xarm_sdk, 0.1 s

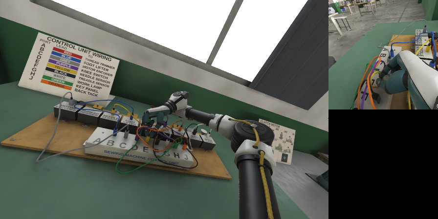R 464 -360 100, -48 54 -69, 70 71 6, 0, tips 18 37 124, 16 53 125, 6 43 71, -10 40 63, -21 40 57. Base. Head -52 10. Camera 265 -77 373, 48 -78 -41, -72 -61 33
arm.set_servo_cartesian([463.8, -360.0, 100.0, 174.6, -46.0, 139.5])
arm.set_gripper_position(0)
arm.move_thumb(17.6, 37.0, 123.9)
arm.move_index(16.4, 53.4, 124.8)
arm.move_middle(6.5, 43.5, 70.7)
arm.move_ring(-9.5, 40.0, 63.0)
arm.move_little(-20.9, 39.6, 56.6)
base.move(0.0, 0.0, 0.0)
head.move(-52.4, 9.7)

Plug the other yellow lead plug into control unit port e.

arm.set_servo_cartesian([463.0, -360.3, 89.1, 175.1, -45.8, 139.2])
arm.move_thumb(17.6, 57.6, 115.5)
arm.move_index(20.4, 33.6, 115.3)
arm.move_middle(6.4, 43.4, 68.5)
arm.move_ring(-9.5, 39.9, 60.8)
arm.move_little(-20.9, 39.6, 54.7)
